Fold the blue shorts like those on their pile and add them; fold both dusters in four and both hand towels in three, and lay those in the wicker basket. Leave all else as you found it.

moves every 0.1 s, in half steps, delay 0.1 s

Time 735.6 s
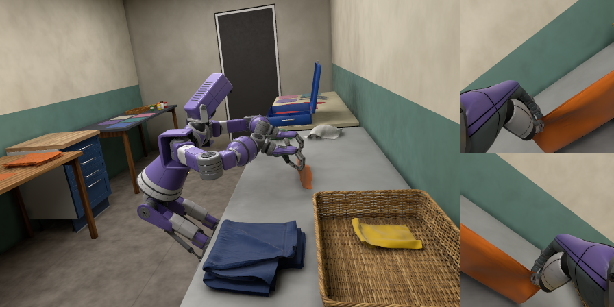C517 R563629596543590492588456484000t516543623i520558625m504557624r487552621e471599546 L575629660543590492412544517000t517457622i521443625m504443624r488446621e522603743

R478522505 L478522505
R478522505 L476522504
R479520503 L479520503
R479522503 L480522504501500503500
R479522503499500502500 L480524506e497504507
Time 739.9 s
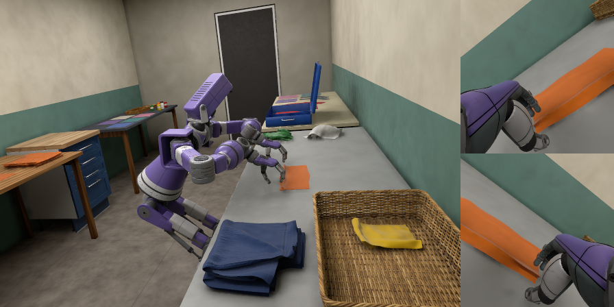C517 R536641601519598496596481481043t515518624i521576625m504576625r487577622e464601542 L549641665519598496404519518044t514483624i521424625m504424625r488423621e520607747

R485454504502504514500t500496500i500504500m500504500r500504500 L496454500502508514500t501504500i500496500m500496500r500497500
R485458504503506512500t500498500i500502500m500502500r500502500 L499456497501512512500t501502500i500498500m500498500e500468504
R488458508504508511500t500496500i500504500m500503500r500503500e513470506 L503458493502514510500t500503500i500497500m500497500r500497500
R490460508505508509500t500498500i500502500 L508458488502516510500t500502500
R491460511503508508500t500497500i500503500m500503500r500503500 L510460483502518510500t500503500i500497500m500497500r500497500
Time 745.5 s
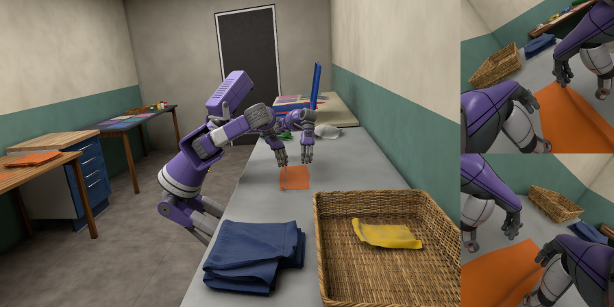C517 R550632630511599500523497403060t515510624i521584625m504584625r487585622e524564585 L577632631489599499519503598060t515491624i521416625m504416625r488415621e557607717

R507528510499520497500e513502528 L488528488499528502500
R507534508501518498500e509494528 L489536491500522500500
R507540503502516501500e512506523 L490542493502516501500
R505542502502512501500 L493542497502512501500
R504538502502508501500 L495538498501508498500
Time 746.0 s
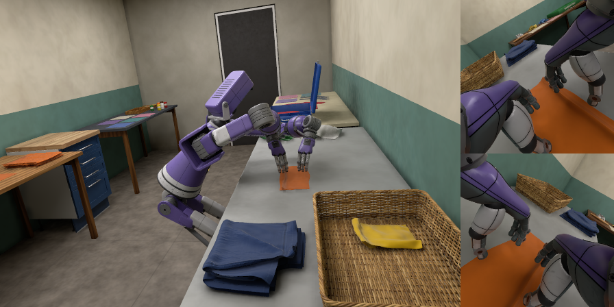C517 R552641632512599498506497400060t515510624i521584625m504584625r487585622e528566593 L574641629487599502539503592060t515491624i521416625m504416625r488415621e557611710

R504528502501506498500 L496528498501506498500
R502516501 L498514499
L498506499500502500500
R500502500
hold
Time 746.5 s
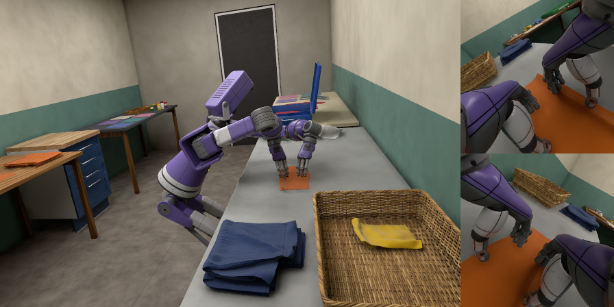C517 R553646633513599498503498400060t515510624i521584625m504584625r487585622e530570594 L573646628488599503543502590060t515491624i521416625m504416625r488415621e556614709

hold
L500502500
R500504500 L500504500
R500506500 L500508500
R500506500 L500508500
R502504501 L500508500
R502504501 L500508500
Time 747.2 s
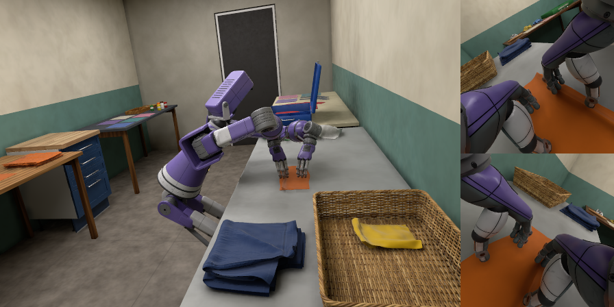C517 R553647632513599498503498400060t515510624i521584625m504584625r487585622e530571594 L573648628488599503543502590060t515491624i521416625m504416625r488415621e556615709

R501506498 L497508501
R501506498 L497506501
R500504500 L500506500
R500504500 L500508500
R500504500 L498508499
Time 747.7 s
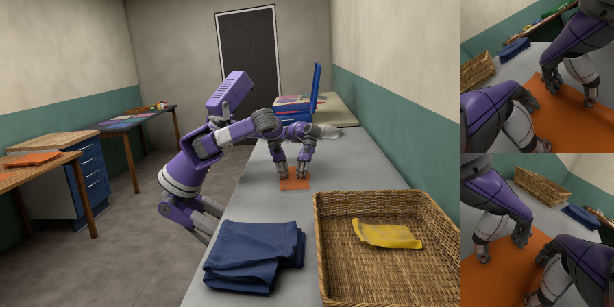C517 R553649632513599498503498400060t515510624i521584625m504584625r487585622e531572594 L573649628488599503543502590060t515491624i521416625m504416625r488415621e556616709

R500506500 L500510500
R502506501
R503506499 L499508502
R503506499
hold
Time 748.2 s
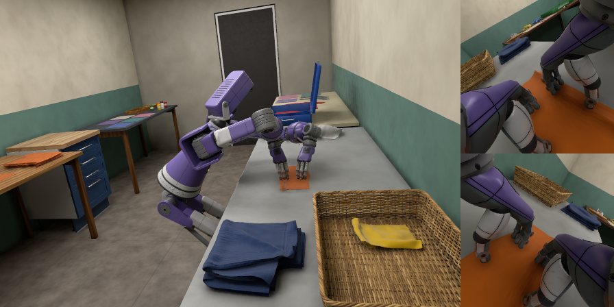C517 R553650632513599498503498400060t515509624i521584625m504584625r487585622e531572595 L573650628489599503543502590060t515491624i521416625m504416625r488415621e556616709

R500506500 L500508500m501499500
Rt501500500
hold
Rm501500501
Lt501499501
hold
Lm500499501
hold
R502506501502500501500m500501500
Lt501499500m499500500
L500508500502500501500t501500500i500501500r500502500
R503506499500500500500m500501501 Lt500496499i500504500m500502499r500506500
L500508500502500501500t501493500i500505500m500503500r500506500
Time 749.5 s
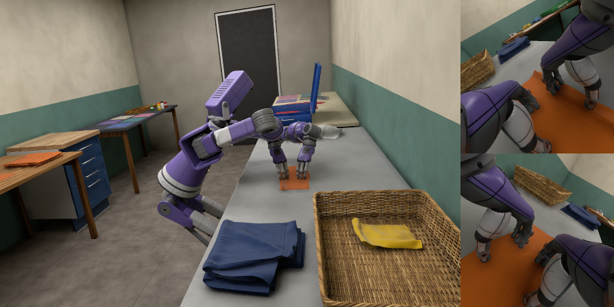C517 R553650632512599498503498400060t515509624i521584625m504585625r487585622e531572595 L573650628489599504543501590060t515491625i521416625m504416625r488416621e556616709

Rt500502500i500499500m500500501r500496500 Lt501488499i500507500m500504500r500505500
Rt500508500i500496500m500498500r500494500 L502508501t501484499i499509500m500506500r500504500
Rt501515499i500492500m500496500 Lt500489499m500506500r500504500
Rt501519498i500490499m500494499 Lt500495500m500506500r500506500
Rt501517498i500490499m500493500r500496500 Lt499500500i500501500r500504500
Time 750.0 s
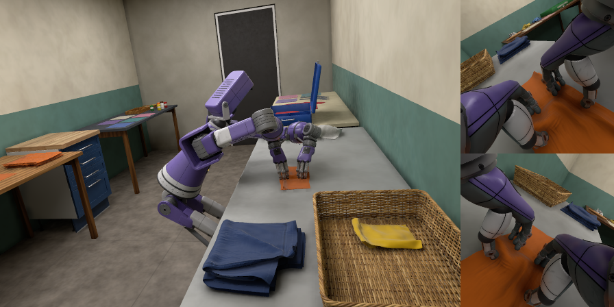C517 R553650632512599498503497400047t516518624i521579625m504583625r487579622e531572595 L573650628489599504543501590037t516477624i520427625m504421625r488424621e556616709

Rt500509499m500493500r500494500 Lt499504500i501497500m500501500r500499500
Rt500502500m500494501r500493500 Lt499508501i501494500m500498501r500494500
R501506503500500500500t499498501m500495501r500493500 Lt499509501i500493500r500493500
Rt499497501r500495500 Lt499509501m500497501
Rt499496501i500500501r500496500 Lt499508500i500498500
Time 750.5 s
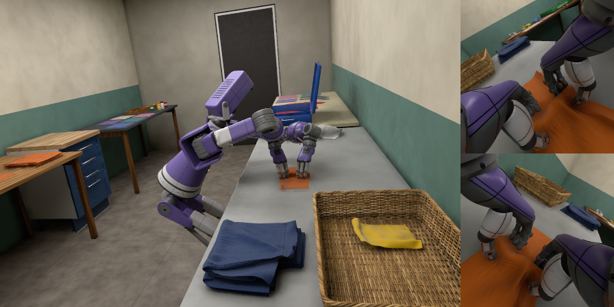C517 R553650632512599497503497400029t516529623i521571624m505574624r487571622e531572595 L573650628489599504543501590045t515482624i521422625m504422625r488421621e556616709

R500508500 Lm499497501
Rm499498501r500498500 Lt500506500
R500506500t500496501r500499500 Lt500498500i500501500m499499500r500505500
Rt500493501i500503500m499501501r500504500 Lt501490500i500504500m500502500r500506500
Rt500491501i500505500m500503501r500509500 Lt501483498i500508499m500503500
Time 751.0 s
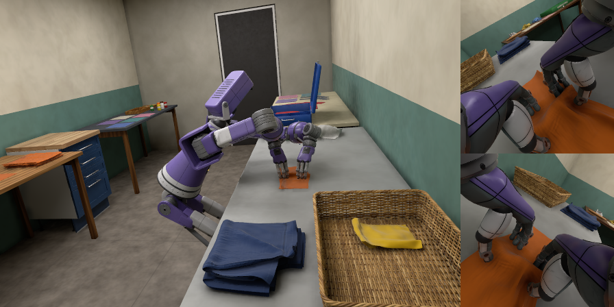C517 R553650632513599497503497400032t515526624i521571625m504573625r487568622e531572595 L573650628489599504543501590049t515486624i521422625m504422625r488424621e556616709

Rt500491500i500505500m500504500r500509500 Lt501480497i500509499m500505500
Rt499492500 Lt501487498m500505500r500503500
Rt499493500i500502500m499504500 L502508501t500496500m500505500r500504500
Rt499494501m499504501 L501508503t500502501r500505500
Rt499494501 Lt499504502i500500501m500503501r500504500
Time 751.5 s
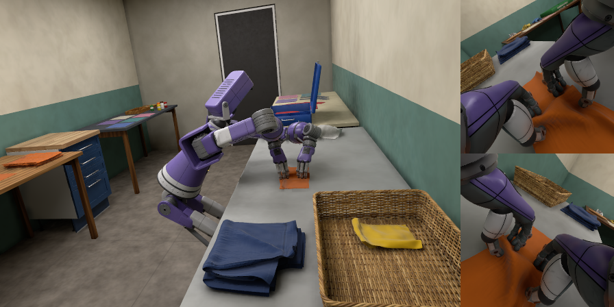C517 R553650632513599497503497400043t516518624i521576625m504576624r487577622e531572595 L572650628489599504543501590025t516468622i521431624m504427624r488429621e556616709

Rt499501500i500498500m500501501r500496500 Lt499504501i500499501
Rt500509499i500495499m500498500r500495500 Lt499507501i500498501m500500501r500498500
Rt501516498i500491499m500496500 L504510502t499509501i500496500m499498501r500494500
Rt501518497i500491499m500495500 Lt499509501i500496500r500494500
Rt500512498m500495500r500497500 Lt500509501m499497501r500496500
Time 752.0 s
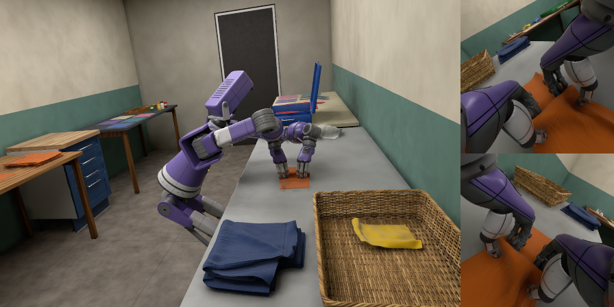C517 R553650632513599497503497400031t516527623i521570625m504575624r487572622e531572595 L572650628489599504543502590031t515474623i521428625m504428625r488428621e556616709

Rt500504500m500495500r500495500 Lt500509501
Rt499499501m500497500r500496500 L502508501t500504501i500502500m500500501r500502500
Rt499494502i500502501r501500500 Lt500498500r500505500
R500508500t499490502i500505501m499500501r500504500 Lt500492499i500504499m500501500r500505500
Rt499489502i500505501 Lt500487498i500506499m500502500r500504500
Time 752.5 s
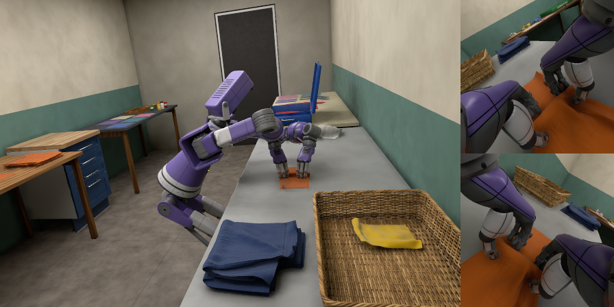C517 R553650632513599497503497400023t516531623i521568625m504571624r488570622e531573595 L572650628489599504543501590033t516477624i521428625m504428625r488430621e556616709

Rt499489501m499501501r500503500
R499506502t499489501m500501501 Lt500495499i500502500r500502500
Rt499498501i500499500m500502501r500497500 L503508503t500494499i500504500m500504500r500503500
Rt500505500i500497500m500500501r500494500 Lt500497500i500502500
Rt500512498i500494499m500498500 Lt500499500r500502500
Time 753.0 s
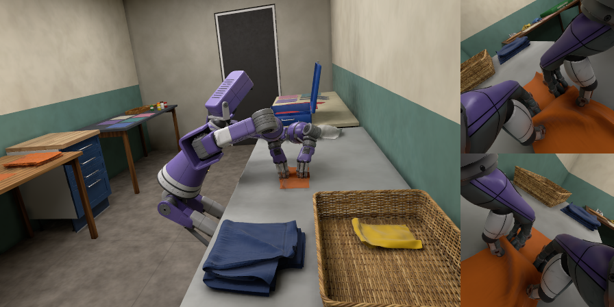C517 R553650632513599498503497400032t515524624i521571625m504572625r487571622e531572595 L572650628489599504543502590018t516465622i521434624m505430624r488433621e556616709

R500508500t501516496i500492498m500496499 Lt500502501r500503500
Rt501515496i500492498m500495499r500498500 L502510501t500500501i500501500m499503500
Lt500499500
Ri500496499m500497500r500498500 L503508503t501494498i500504499m499504500
R500506500t500503499i500497499m500497500r500498500 Lt501490497i500506499m500505500r500502500
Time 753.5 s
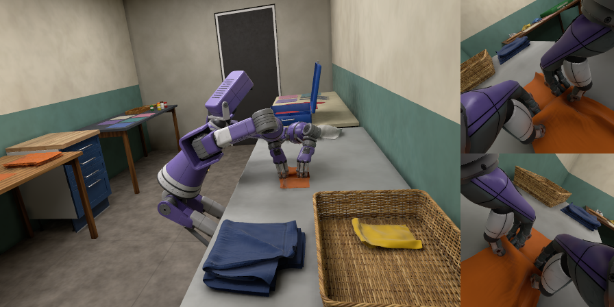C517 R553650632513599497503497400007t517542620i521561623m505568623r488565621e531573595 L572650628489599504543501590014t516464622i521436624m504433624r488436621e556616709

Rt500503499i499497499m500497500r500498500
R500508500r500498500 Li500504499
Rt500503500i500497500m499498501 Lt500495499i499505499m500503500r500502500
R499506502 L504510502m500503500
Ri500497500m500498501r500499500 Lm500503500
R499508502t500504499i500496499m500497500r500498500 Lt500495499i500505499m500504500r500502500
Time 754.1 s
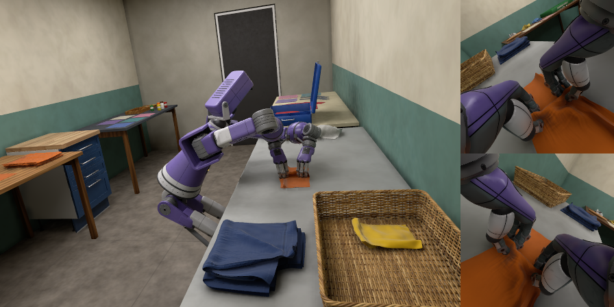C517 R553650632513599497503497400003t516544621i521559624m505565624r488562621e531573595 L572650628488599504543502590002t516456621i520441624m504438624r488440621e556616709

Rt500505499i500495499m500496500r500497500 Lt500495498i500505499
Rt500505498
L504508502t500494497i500506498m500504499r500502500
Rt500506498i499494499m500497500r500499500 Lt500494498
hold
R499506502
Rt501507498i500494498m499497500r500498500 L504510502
Rt501508497 Lm500504499
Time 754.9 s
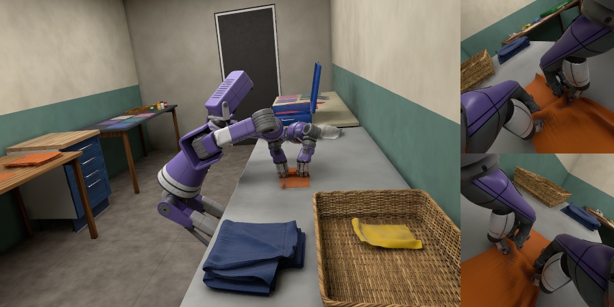C517 R553650632513599497503497400001t516544622i521559625m504561624r488558621e531573595 L572650628488599504543501590000t517456621i521442624m504439624r488443621e556616709

Ri500493497m500497499
R500508500
hold
Rm500497500
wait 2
R500504500 L504504502
R500496500 L504498502
R500484500 L504486502
R498470499i499492498r500499500 L503470503
R497456501 L501454503t500493498r500501500
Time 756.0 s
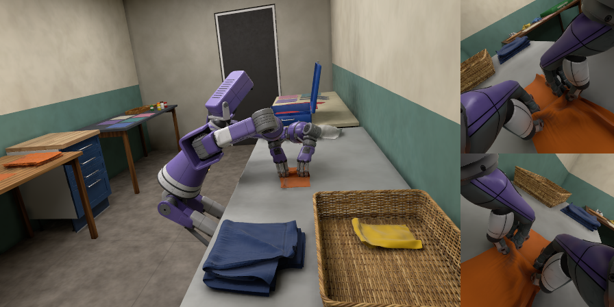C517 R553649632512599497503497400000t516544621i521559624m504560624r488557621e531572595 L573649628488599504543501590000t517456621i521442624m504441624r488443621e556615709

R497448501 L500448500498500499500
R499444497501502503500t500509497m500497499 L501444498i499507498
R501444498 L502444501497498501500m500503499
R501440498499496502500 L504438502497494501500t500493497r500501500
R501438498497490501500i500491497r500499500 L504438502497490501500i500508498
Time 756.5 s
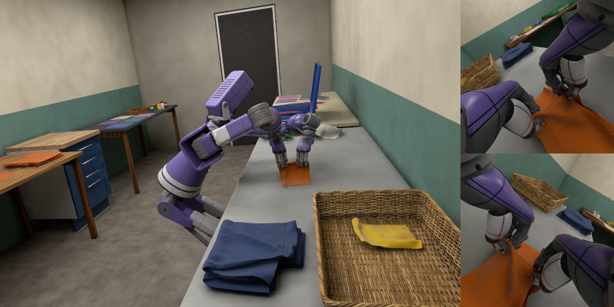C517 R553635632512599498502498400000t516544622i521559625m504560625r488556621e527565592 L573635628489599503543502590000t517455622i521441624m504442624r488444621e557609708

R502436496498490499500m500496499e477464494 L504436502498490499500e505462504
R502436495498490499500e475464493 L505436502500490500500e503460503
R504438495497488501500t500510496i499491497e477468494 L505436502497490501500t500492497e504462502
R505440494497488501500r500499500 L506438501497488501500i500508497m500503499r500501500
R507444494498490499500 L508442502497488501500
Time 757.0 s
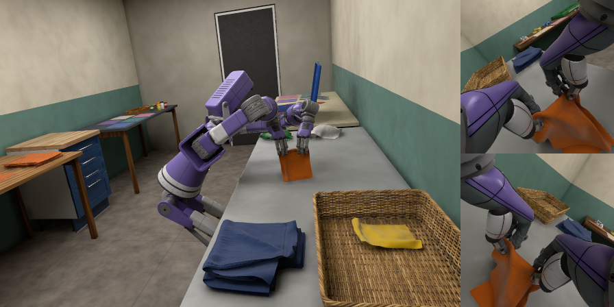C517 R554618631511599497511496401000t517544622i522559625m504559625r488555621e521556590 L574618629488599500535504594000t517455622i521442625m504442624r488445621e558600709

R508446493498490499500 L508446502497488501500
R507456494497486501500 L507456503498488499500
R508462493496484500500 L507462503498484499500
R510464492496480498500 L509464504496480498500
R511466490496478498500 L511466505496476498500
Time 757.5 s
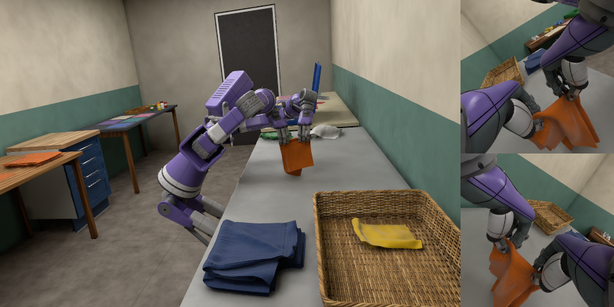C517 R556605629512599496523493403000t516544622i521559625m504559625r488554621e516552588 L576605629488599497523506597000t517455622i521442625m504442624r488446621e558593710

R514470489496476498500i499490497 L513470506496476498500
R516472490496476498500 L513472506496478498500
R517474488496476498500 L515472505496476498500
R517476486496476498500 L515474505496476500500
R520476485496476498500 L515476505496476500500
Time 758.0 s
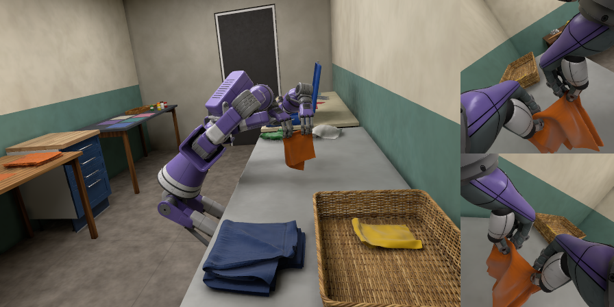C517 R560597627514599495543490410000t516544622i521558625m504559625r488554621e512550583 L579597631491599491502509600000t517455622i521442625m504442624r488446621e557590714

R522476486496476498500e482496481 L516478507496476498500e497484521
R524478487496476498500 L517478506496476498500e496482518
R523480488496476498500t500511496 L517478506496476498500e496484518
R524480487498476499500 L517480506496476498500
R526480487498476499500 L517482506496476498500
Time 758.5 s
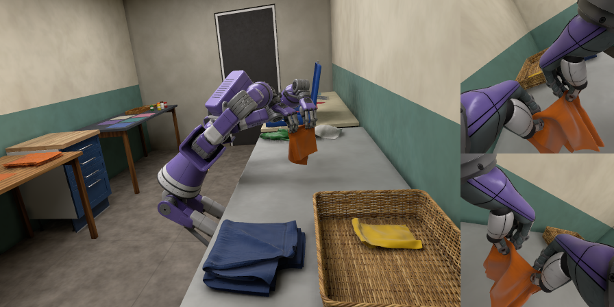C517 R565591623516599495561487422000t517544622i521558625m504559625r488554621e508550578 L583591632494599486480513597000t517455622i521442625m504442624r488446621e557586719

R524478491497476497500m500496498r500499500e502514477 L515476505495476498500
R524482491497478497500e506518478 L515482505496476498500
R524482491497478497500e500516480 L516482503497478497500
R524484491497476497500e499520482 L514484502497478497500
R526482492497476497500e503526479 L514480502497476497500
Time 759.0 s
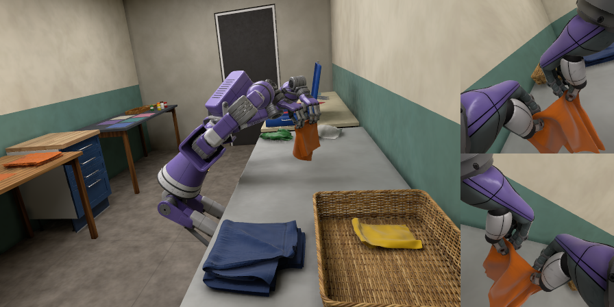C517 R572586621518598496576484437000t517544623i521559626m504559625r488554621e508555572 L588586633500598482460516590000t517455622i522442625m504442624r488446621e556582722

R526482492499476497500e504524482 L514482504499476497500
R526482492499476497500e503524484 L516482503497476497500
R526484492498476495500e507528485 L514484502497476497500
R527486493497476497500 L514484502499476497500
R528484491499476497500 L514482502499476497500
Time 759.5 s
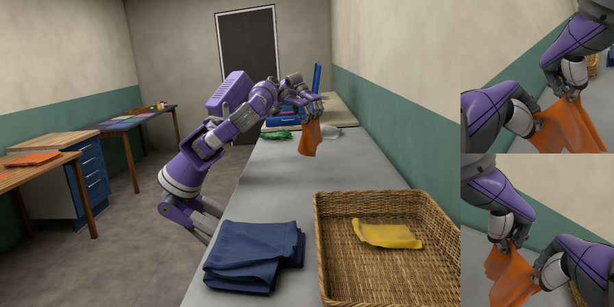C517 R579581619521598499588480456000t517544623i521559626m504559625r488554621e509561568 L592581633507598480442520579000t517455622i522442625m504442624r488446621e554578723

R528484491500476496500e503522488 L514486502497476497500
R530486492498476495500e508530488 L514484502498476495500
R533486491497476497500e508524493 L515486500498476495500
R530488492499476497500 L515486500497476497500
R530488492499476497500 L515486500497476497500
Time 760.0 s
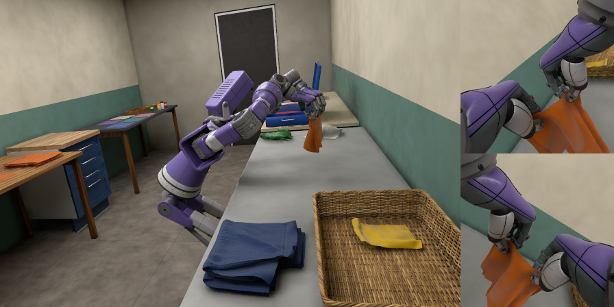C517 R588577617524597502595477479000t517544623i521559626m504559625r488554621e511568565 L597577634515597481426524563000t517455622i522442625m504442624r488446621e553573721

R530488492498478495500 L515490500499478497500
R527490493498482495500 L513492501499480497500
R520494494499486497500 L510492502499484497500
R514496498500490500500 L506494501499490497500
R510496498500492500500 L504496500501494498500
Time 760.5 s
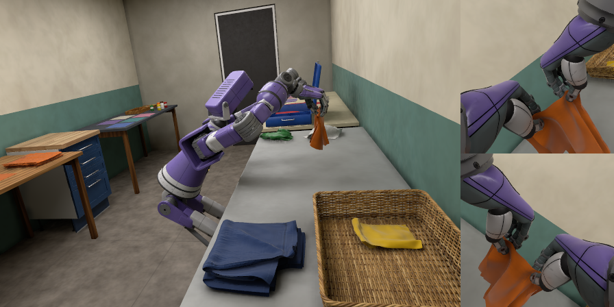C517 R594575615526596505597474494000t517544622i521559626m504559625r488554621e512569565 L600574634520596483417526549000t517455622i522442625m504442624r488446621e552570719

L502500501500496500500
hold
hold
hold
hold
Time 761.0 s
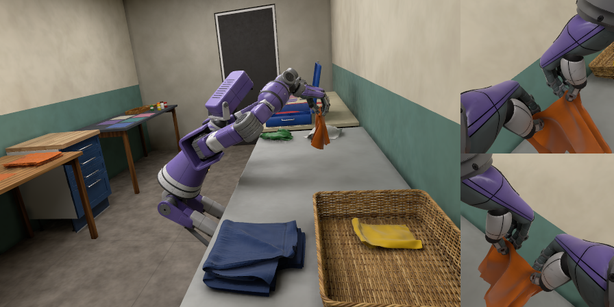C517 R596574615526596506597474498000t517544622i521559626m504559625r488554621e512570565 L600574634521596483415526546000t517455622i522442625m504442624r488446621e552570718

hold
hold
hold
hold
hold
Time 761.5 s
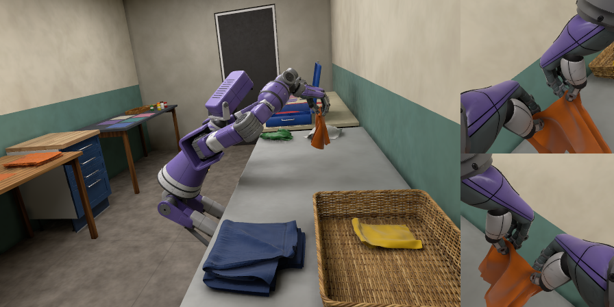C517 R596574615526596506597474498000t517544622i521559626m504559625r488554621e512570565 L600574634521596483415526546000t517455622i522442625m504442624r488446621e552570718

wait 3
Rt500510496
Rt499504498i500493497m500497499r500502500
Rt498493501i500499499m500501500r500506500
Rt498489502i500502500m500502501r500508500
Rt499489502i500504501m500503501
hold
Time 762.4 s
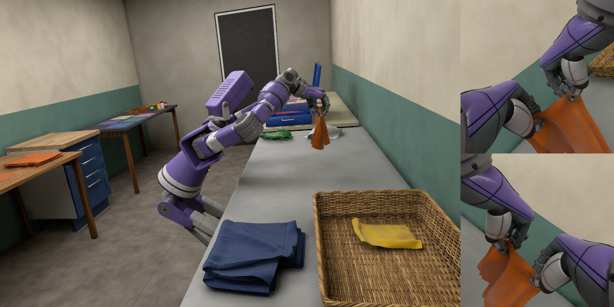C517 R596574615526596506597474498005t515539623i521558625m504559625r488559621e512570565 L600574634521596483415526546000t517455622i522442625m504442624r488446621e552570718

Rt500495500i500504500m500504500r500503500 Lm500503499
Rt500496500r500503500
hold
Rt500499500
Rt500496500i500504500m500504500r500504500 Lm500503499
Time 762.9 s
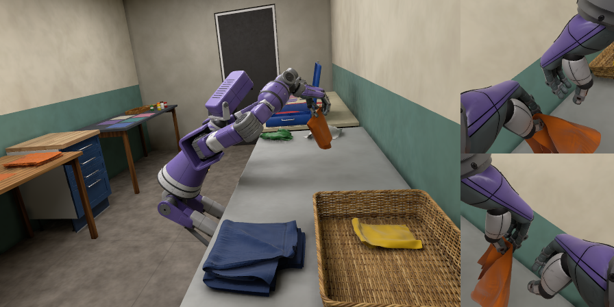C517 R596574615526596506597474498019t515530624i521564625m504564625r488564621e512570565 L600574634521596483415526546000t517456622i522442625m504443624r488446621e552570718

hold
Rt500497500
Lt500491496i499508497
Rt500496500i500504500m500504500r500504500
Lm500503499
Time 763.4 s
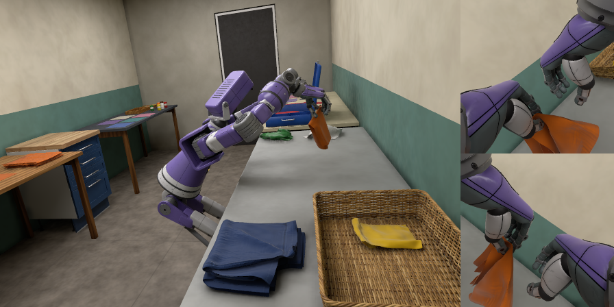C517 R596574615526596506597474498026t515526624i521567625m504568625r488568621e512570565 L600574634521596483415526546000t517456622i521442625m504443624r488446621e552570718

Rt500497500
hold
Rt500496500i500503500m500503500r500503500
Ri500503500
hold
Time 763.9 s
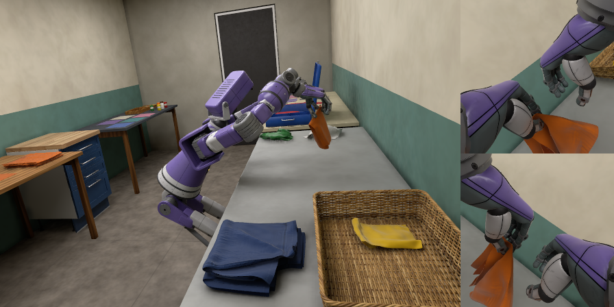C517 R596574615526596506597474498035t515522624i521572625m504572625r488572621e512570565 L600574634521596483415526546000t517456622i521442625m504443624r488446621e552570718

hold
R498500499
R498496495 L500498500
R497492488i500501500m500501500r500501500
R496484480 L500498500
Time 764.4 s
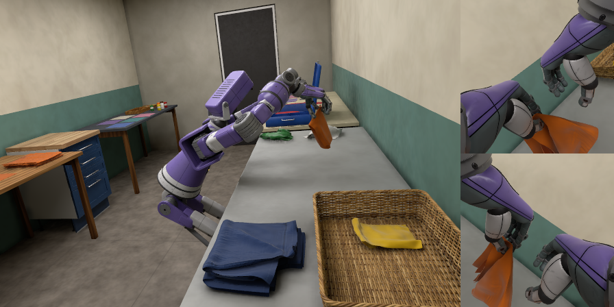C517 R595574615526596506597474498040t515519624i521574625m504574625r488574621e512570565 L600574634521596483415526546000t517456622i521442625m504443624r488446621e552570718

R493478473t500498500i500502500m500502500r500502500 L500496500
R487476466 L500494500
R484480462i500502500m500502500r500502500 L500494500
R483488461499502502500 L500494500500498500500
R481496460 L499494502500496500500
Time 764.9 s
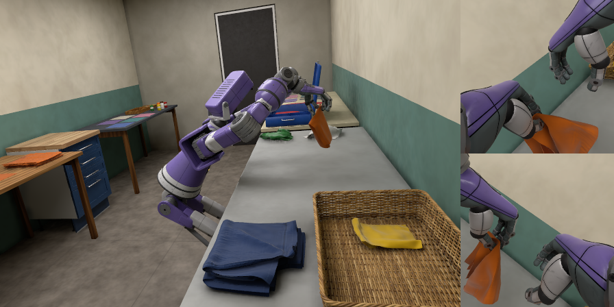C517 R593569607526596506597474498044t514517624i521576625m504576625r488577621e508569563 L601573634521596483415526546000t517456622i521442625m504443624r488446621e552569718

R478500461497504503500 L497492501502494501500
R473502463496506505500 L497492503502494501500
R467502465 L495490502502492501500
R464504468497504503500 L495490506503492499500
R461508469496504505500 L493488506503494499500
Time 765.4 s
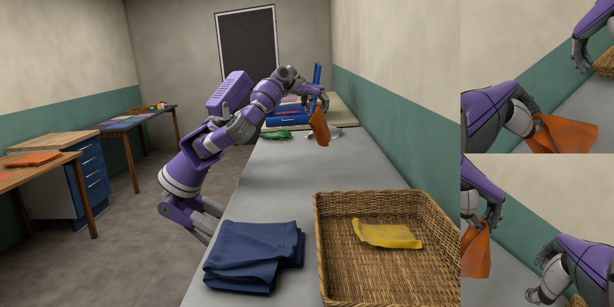C517 R587569597523597503597477495045t514517624i521577625m504577625r488577621e503570557 L600571635521597485413525542000t517456622i521442625m504443624r488446621e551567717

R459512470498504505500 L492490507500494500500
R453516472498504505500 L491488509500492500500
R451518473497506503500 L491488509502492501500
R449522477497506503500 L489488510502494501500
R450524479498504505500 L491488511502494501500
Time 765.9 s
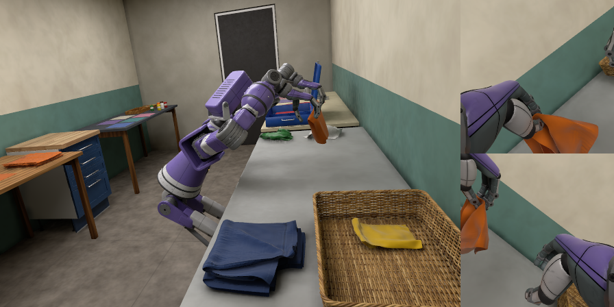C517 R575572589520598499597480491045t514517624i521577625m504577625r488577621e494573551 L598568637522597488410525537000t517456622i521442625m504443624r488446621e550564717

R457524483498502505500 L493490510
R466520487498502504500 L493492506503496499500
R477516492 L496494505
R486510496 L497496503500498500500
hold
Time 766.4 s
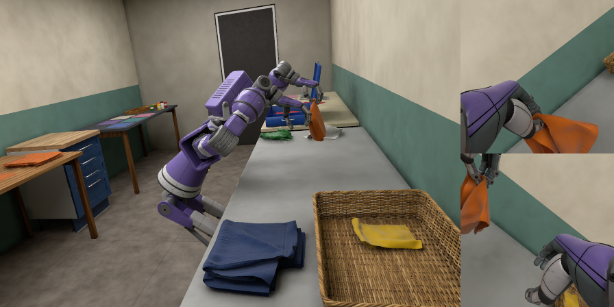C517 R565578585518598497598482489045t514517624i521577625m504577625r488577621e486577546 L596565639523597490409525534000t517456622i521442625m504443624r488446621e549562717

hold
hold
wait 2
R500500500502502501500
R500502500504502500500
R500506500509502500500
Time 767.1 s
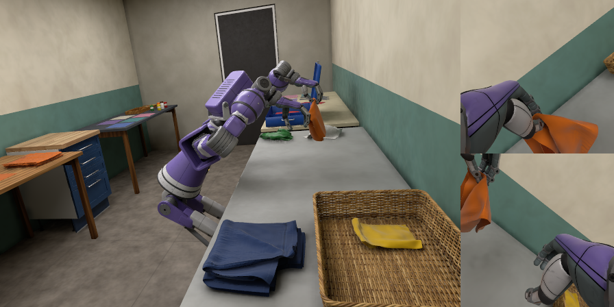C517 R564578585517598497598483488045t514517624i521577625m504577625r488577621e485577546 L596565640523597490409525533000t517456622i521442625m504443624r488446621e549562717

R500508500516504499500i500499500m500499500e487506494
R504510502521506498500e484508493
R504512502525506498500r500499500
R505514504527506499500
R506514505528508497500t501501500i500499500
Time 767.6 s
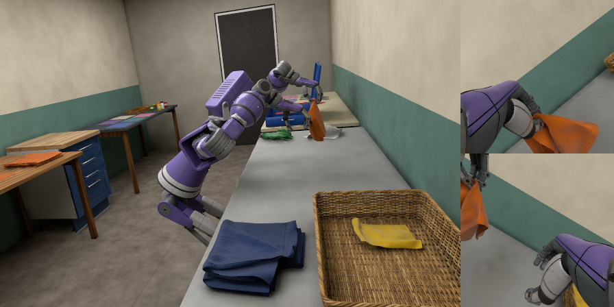C517 R564580585518598511597484482044t514517624i521576625m504576625r488577621e483579544 L596565640522597490409525533000t517456622i521442625m504443624r488446621e549562717

R507514508528508497500
R507516508529508498500
R509516509529508498500m500499500
R510518511528508497500r500499500
R510518511527506499500t500501500
